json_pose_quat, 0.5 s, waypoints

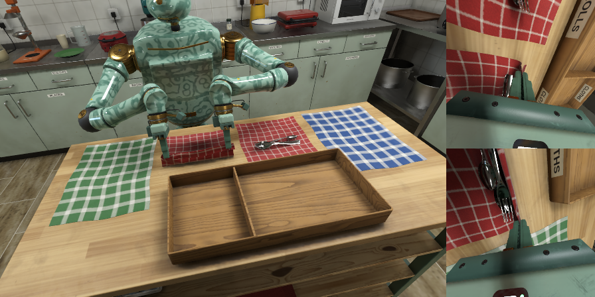R 519 -116 56, 38 0 -92, 92 -3 38, 2. L 526 115 55, 38 -1 -92, 92 -4 38, 2. Base. Camera 1206 -14 606, -76 12 -63, 21 98 -6
{"right": {"position": [0.519, -0.116, 0.056], "rotation": [0.135, 0.703, 0.684, 0.142], "gripper": 0.002}, "left": {"position": [0.526, 0.115, 0.055], "rotation": [0.139, 0.708, 0.679, 0.137], "gripper": 0.002}, "base": [0.000, 0.000, 0.000]}

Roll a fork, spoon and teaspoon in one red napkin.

{"right": {"position": [0.510, -0.117, 0.056], "rotation": [0.152, 0.700, 0.680, 0.156], "gripper": 0.005}, "left": {"position": [0.517, 0.115, 0.054], "rotation": [0.155, 0.703, 0.677, 0.157], "gripper": 0.004}}
